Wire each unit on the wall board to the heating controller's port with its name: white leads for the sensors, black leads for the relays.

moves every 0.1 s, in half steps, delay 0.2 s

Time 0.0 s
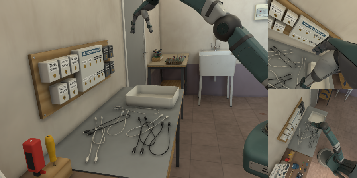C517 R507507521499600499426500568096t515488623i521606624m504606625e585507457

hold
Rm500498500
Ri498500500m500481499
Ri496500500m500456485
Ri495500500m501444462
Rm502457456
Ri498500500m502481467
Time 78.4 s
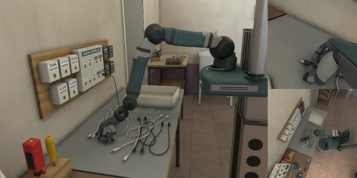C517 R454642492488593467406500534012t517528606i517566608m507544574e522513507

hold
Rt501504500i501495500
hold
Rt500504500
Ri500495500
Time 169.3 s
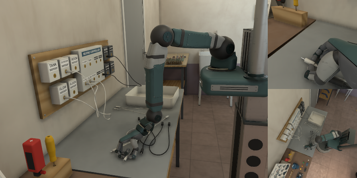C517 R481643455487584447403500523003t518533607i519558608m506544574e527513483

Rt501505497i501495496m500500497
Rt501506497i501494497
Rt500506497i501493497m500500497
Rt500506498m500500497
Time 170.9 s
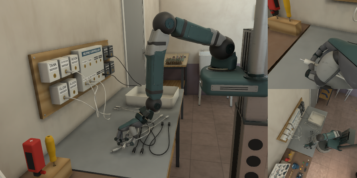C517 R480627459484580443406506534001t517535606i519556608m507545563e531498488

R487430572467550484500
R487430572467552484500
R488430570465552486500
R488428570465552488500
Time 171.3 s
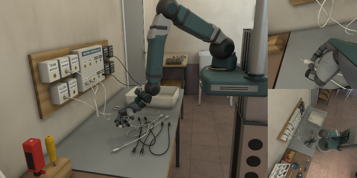C517 R477610474470567433426528561001t517535606i519556608m507545563e536484498

R488428570466552490500
R487428569466552490500
R487430569466552490500
R485428570466552490500
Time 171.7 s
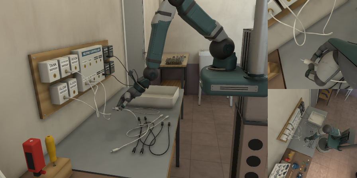C517 R474592490446551434461555574001t517535606i519556608m507545563e549468508

R481430568468550491500
R456442562472546493500
R428460552478538493500
R403486536489522497500
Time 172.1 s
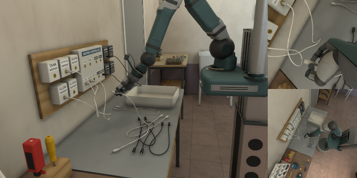C517 R470578503428542445490572568001t517535606i519556608m507545563e557461513

R391510520
R392526509
R401534504
R414540500
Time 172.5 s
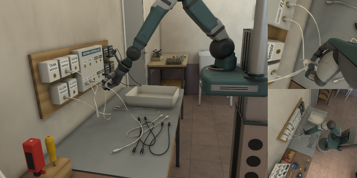C517 R448575512420539455504579561001t517535606i519556608m507545563e547469515

R425540498t501507497i501492496
R440528503
R457514506
R477502505
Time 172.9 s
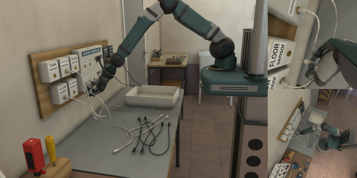C517 R431582512420539455504579561001t517535606i519556608m507545563e538479515

R494500503
hold
hold
hold
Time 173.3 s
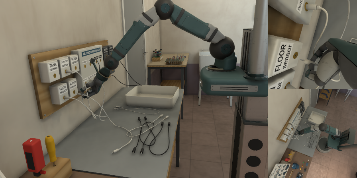C517 R425584513420539455503579561001t517535606i519556608m507545563e534484515

hold
hold
R490498501492510494500
R481496503485518489500
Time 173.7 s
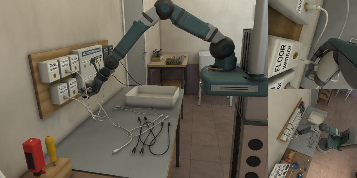C517 R425584513420539455503579561001t517535606i519556608m507545563e534484515

R483498505490514492500
R487498506
R490496507
R490496504
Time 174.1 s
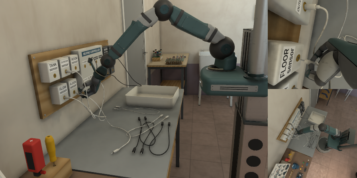C517 R422583513418540459512582555001t517535606i519556608m507545563e533485515

R491494505500500497500
R493490507500500492500
R498492507499502493500
R500492506499502496500
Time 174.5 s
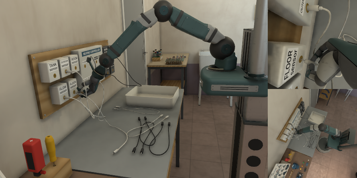C517 R421582514418541459513582555000t517535606i518556608m507545563e533486516

R496496504503496492500
R494498503506490489500
R497498503505492493500
hold
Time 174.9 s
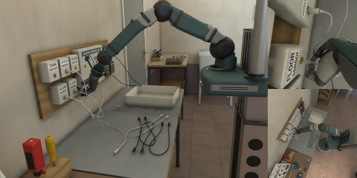C517 R421582515422547459518580557001t516535606i518556608m507545563e532487516

hold
hold
R496500501t503514493i503486491m500500501
R494498500t504522486i505479484m500500502
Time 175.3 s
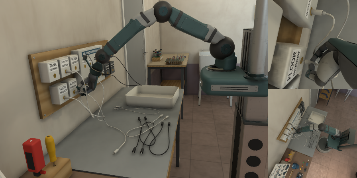C517 R421581515424549458519579558001t516535606i518556608m507545563e532487516

R490498501t505526482i506475480m500500501
R486498502t505526482i506475479
R481496503t505526482m500500499
R481496503t505526481i507474478
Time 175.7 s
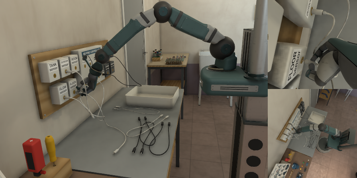C517 R421581515424549458519579558000t517536606i518556609m507545564e532487516

R478496506
R474496507
R473496506
R477496505
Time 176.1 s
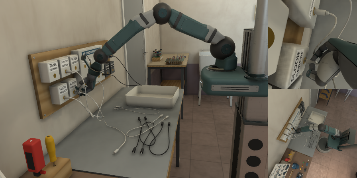C517 R419581516424549458519579558000t515537605i518557609m507545563e531489517

R481496503
hold
hold
R490496501
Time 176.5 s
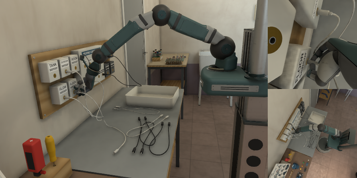C517 R417581516424550458520579558000t515537605i518557609m507545563e530491517

R499496499t507525483
R499496499t505518489i504481485m500500502
R500494500t504506496i502493494m500499507
R515484508t502493501i499508499m500499509
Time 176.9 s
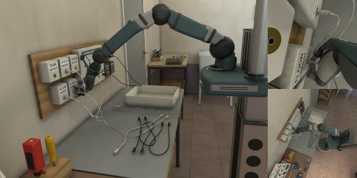C517 R417581516424549458519579558000t515537605i518557609m507545563e531490517

R535474514500502500500t501490502i498510499m500500506
R565466506500500500500t500489503i498510499m500500505
R587468491t500495501i499505500
R597478476503492500500i500501500
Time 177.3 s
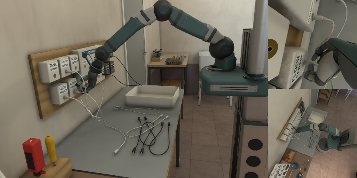C517 R423578518423549459520579558009t517530606i518564608m507544572e533485517

R602490467506484497500t500501499i500499500
R601508457512472495500
R597526449519460494500
R589540446523450493500
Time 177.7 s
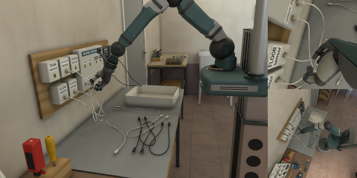C517 R444574512427551454515577562013t517527607i517567608m507543574e546470516

R583548446524446491500
R579552444523444493500
R576550447522446494500
R569546451520450495500
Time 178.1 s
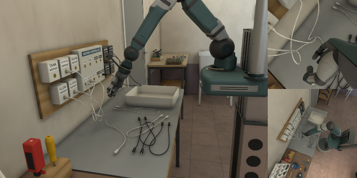C517 R466585499453564439488564576012t517527607i517567608m507543574e552465512

R559538457517456495500
R544528468513466496500
R528518477509478498500
R515510487
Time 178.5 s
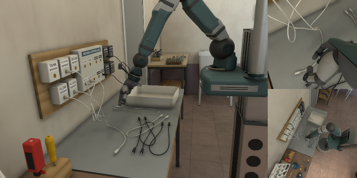C517 R479593491474573436467555576012t517527607i517567608m507543574e552465509

R506504495501498499500
R501500499500500500500
hold
hold
R497518494504488507500
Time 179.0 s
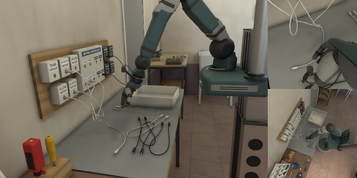C517 R482595489479574436462554575012t517527607i517567608m507543574e552466507

R496540490509476516500
R497560484513466523500
R495572480517458531500
R498582477521456535500
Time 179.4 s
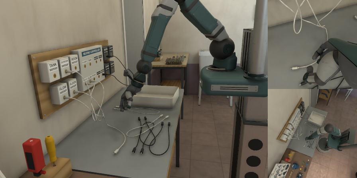C517 R481600487481576437449547572012t517527607i517567608m507543574e548469507

R498584477524456535500
R498578477524458532500
R498568480523464531500
R499552484517474525500
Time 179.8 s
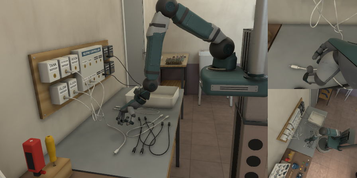C517 R480620482482582445417517553012t517528607i517567608m507543574e533488501

R501536489510484517500
R502518496505492509500
hold
R500500500
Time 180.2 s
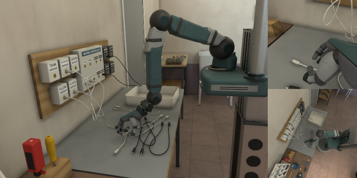C517 R480628480478584450409501541012t517528607i517567608m507543574e528497499

hold
R497502497
R485512487500498500500
R473524473500496500500
R462534461500494500500t500502499i500497499m500500499
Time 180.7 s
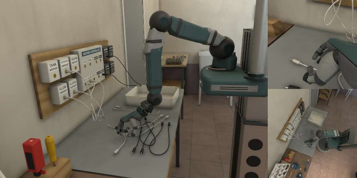C517 R480629479478584450409500541012t517528607i517567608m507543574e527500498

R458540457500494500500t500500499i500499500m499500500
R468540467500494500500t500503499i500497499m500500499
R480536481t500500501i500501501m500500501
R490530492
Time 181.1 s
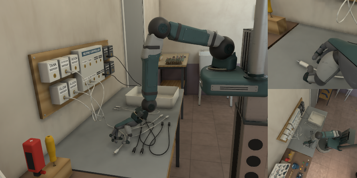C517 R472637471481584449407501537011t517528606i518565607m506543574e525509494

R499524499
R501514501t500499500
hold
hold
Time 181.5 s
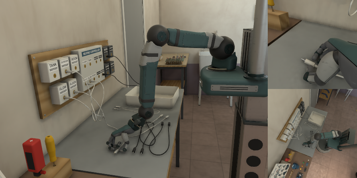C517 R470642469481584449407501536011t517529607i518566608m507543574e524513493

Rt500505500i500495500
hold
Ri500495500
Ri501495500
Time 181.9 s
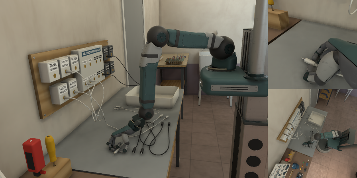C517 R470643470481584449407500536008t517530607i518564608m507543574e524514493

Ri501495500
Rt500501500i501495500
Ri500499500
Rt500500499i500498499m500500499
